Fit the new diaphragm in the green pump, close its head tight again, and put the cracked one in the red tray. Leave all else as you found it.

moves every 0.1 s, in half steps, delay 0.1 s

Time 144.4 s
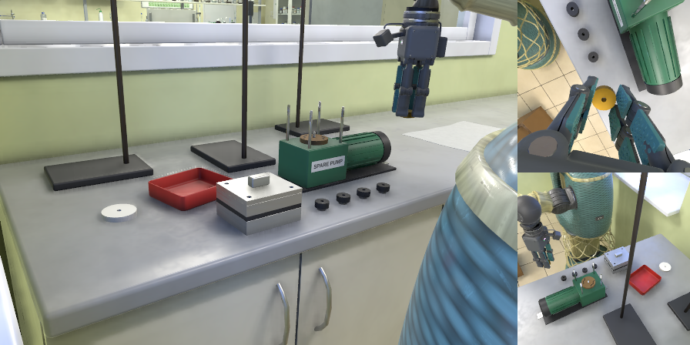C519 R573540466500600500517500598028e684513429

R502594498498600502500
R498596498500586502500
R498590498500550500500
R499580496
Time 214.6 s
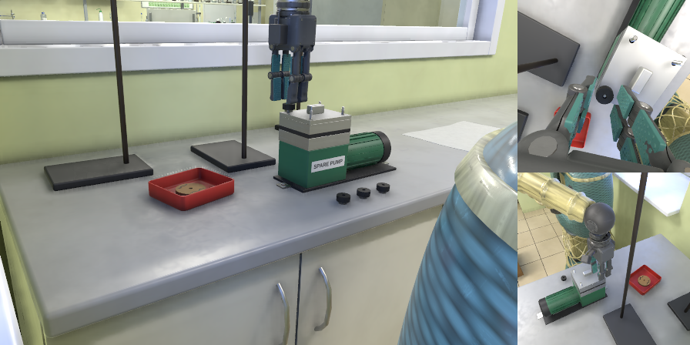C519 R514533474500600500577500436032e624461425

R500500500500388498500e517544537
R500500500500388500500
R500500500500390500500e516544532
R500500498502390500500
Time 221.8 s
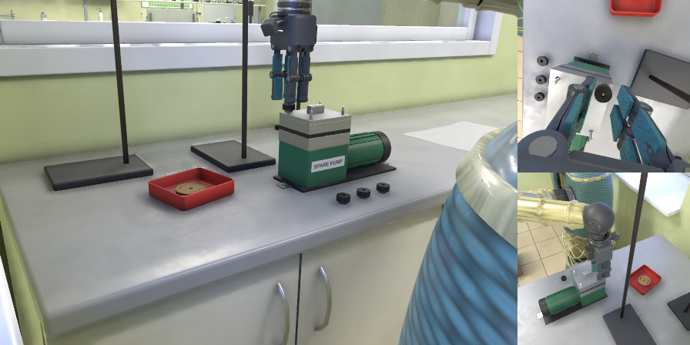C519 R514534474500600500437500577032e631491446

R502498498500394500500e502530514
R500502498500396498500
R498518500502410498500
R498528498502426500468e502528512
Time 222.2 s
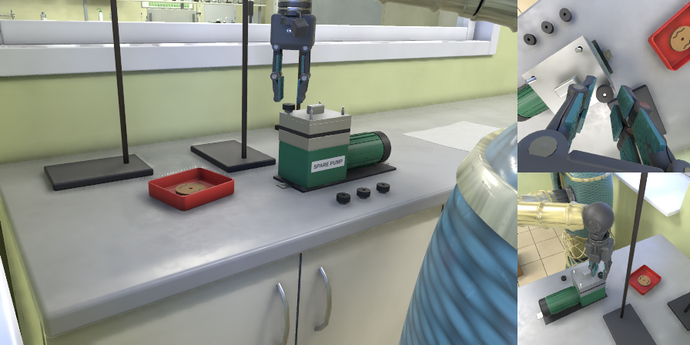C519 R514534474500600500400500510032e631496448

R500520498500458500500
hold
hold
hold
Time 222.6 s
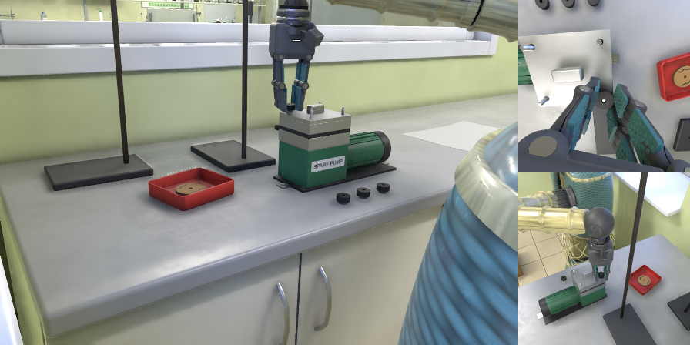C519 R514538474500600500403500475021e632500450

hold
R500500500500544500500
R500500500500588500500e501482492
R500500500500602502500
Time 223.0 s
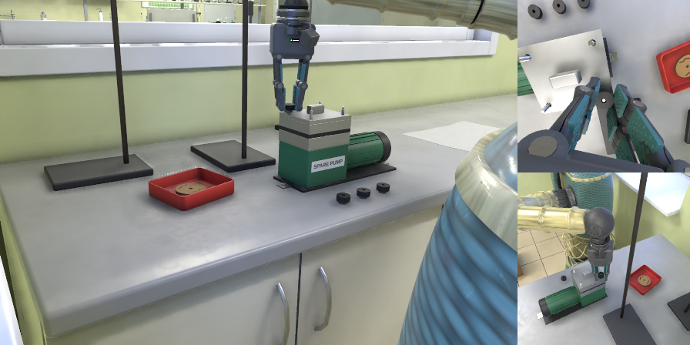C519 R514538474500600500400500497021e632499450

R500500500500604502500
R498500500500606502500e500478488
R498500500500604502500
R498500500500604502500
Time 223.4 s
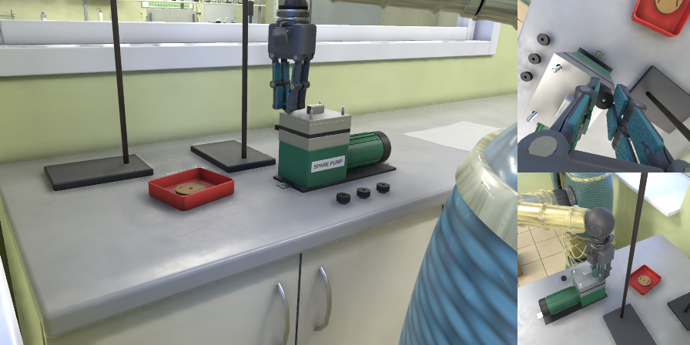C519 R514538474501600500427500568021e632494447

R498500500500604502500e500474488
R498500500500604502500
R498500502500606502500e498474486
R498500502500606502500
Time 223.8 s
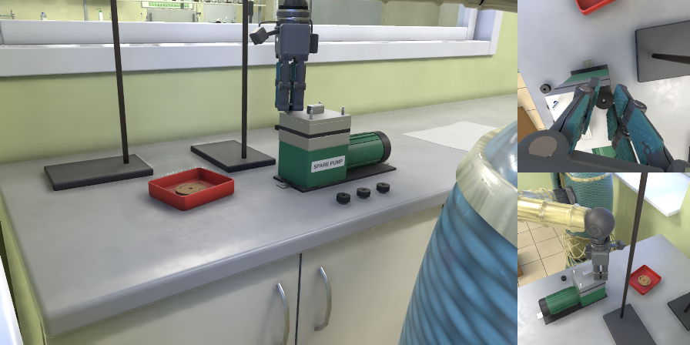C519 R514538474500600500496500600021e631488444

R498500502500608502500e497470481
R498500502500610502500
R498500502500610502500e495468481
R498500502500608502500
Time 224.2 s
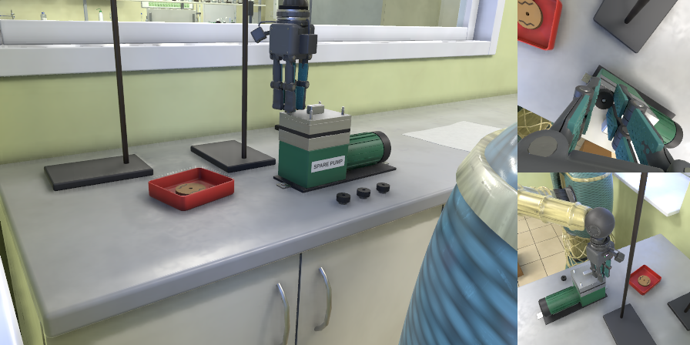C519 R514538474500600500570500572021e630481440

R498500502500608502500e491466477
R498500502500610502500
R498502502500610502500e487462474
R498502502500610502500
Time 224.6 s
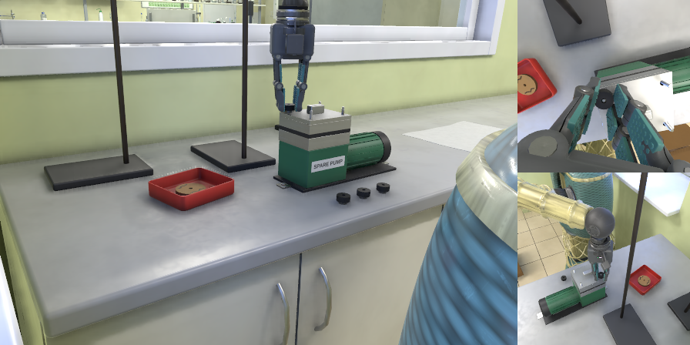C519 R514537474501600500600499498021e628474435

R498502502500612502500e482458467
R498502502500612502500e480460467
R498502500500614500500e477456462
R498502500500614500500
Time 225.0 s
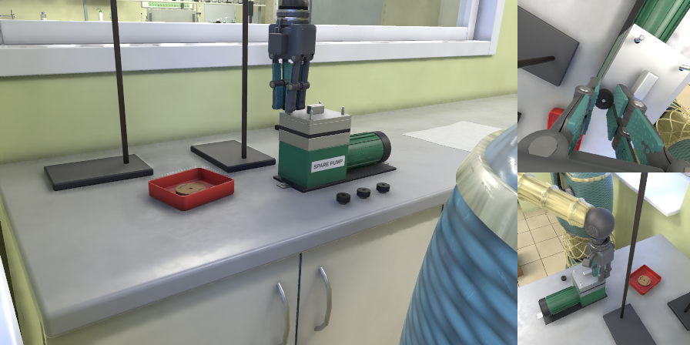C519 R514537474500600500566500425021e625465428

R498502500500614500511e468450455
R498502500500580500500
R498502500500534500500
hold
